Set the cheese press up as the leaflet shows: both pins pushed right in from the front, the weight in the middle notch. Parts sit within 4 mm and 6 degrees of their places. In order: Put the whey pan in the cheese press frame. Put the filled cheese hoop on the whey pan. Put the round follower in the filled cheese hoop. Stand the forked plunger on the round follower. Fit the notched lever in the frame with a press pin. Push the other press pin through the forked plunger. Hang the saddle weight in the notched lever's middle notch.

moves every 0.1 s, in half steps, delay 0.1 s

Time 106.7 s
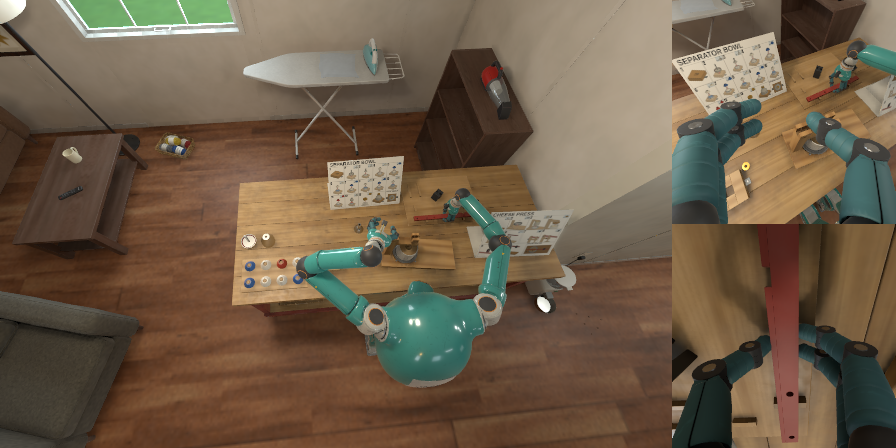C566 R662868430500600500508500400022t500481645i512520646m488520646e688802361 L549758364535557574591500457045t500532645i512469647m488470647e472773325

R500490500t500525488i500479492m500479492
R500476500
R500458500
R500448500
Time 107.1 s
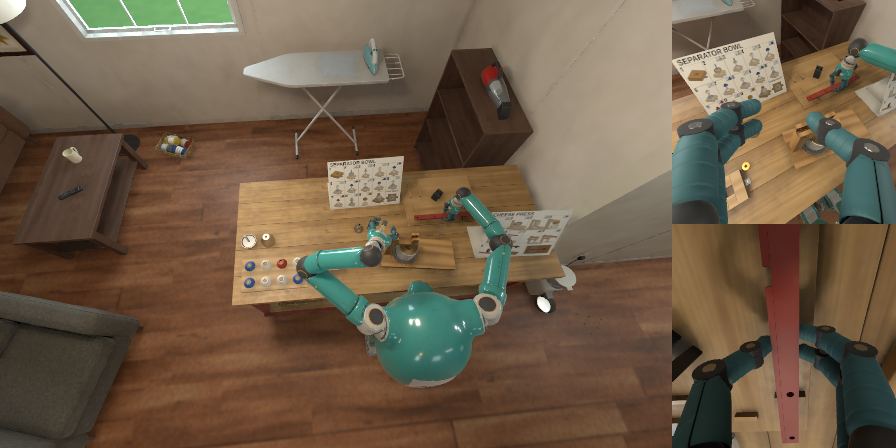C566 R662865430500600500508500400021t500482645i512520646m488520646e689801361 L549758364535557574591500457045t500532645i512469647m488470647e472773325

R500446500
R500452500
R502468499
R500484500
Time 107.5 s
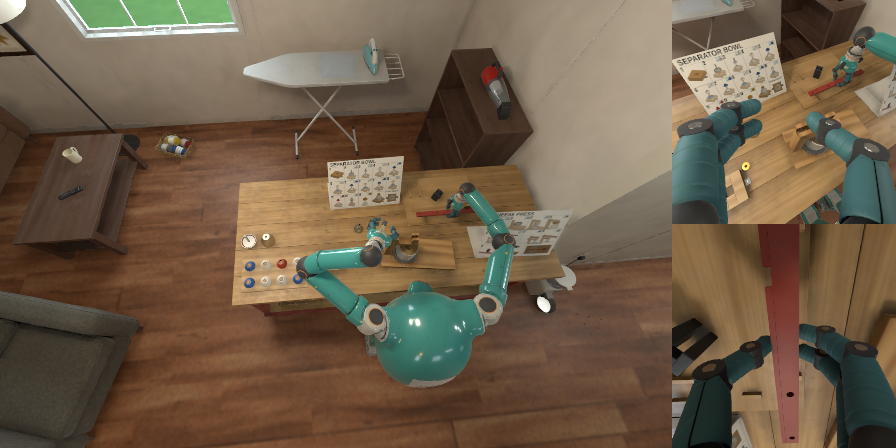C566 R662855430500600500508500400021t500482645i512520646m488520646e689796361 L549758364535557574591500457045t500532645i512469647m488470647e472773325

hold
hold
R500500500
R496492500504498500500
R487476500510496505500
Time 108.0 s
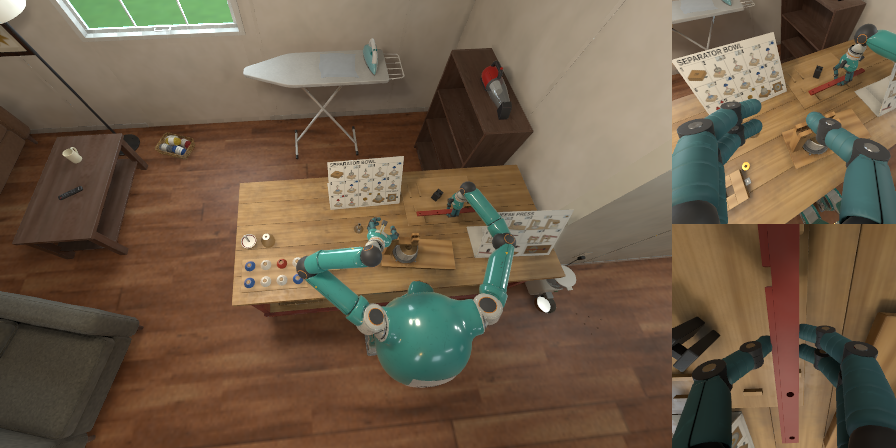C566 R662853430500600500509500400021t500482645i512520646m488520646e689795361 L549758364535557574591500457045t500532645i512469647m488470647e472773325

R477458502518496508500e529476485
R470442505526494512500
R463432503530494512500
R460426502533494513500
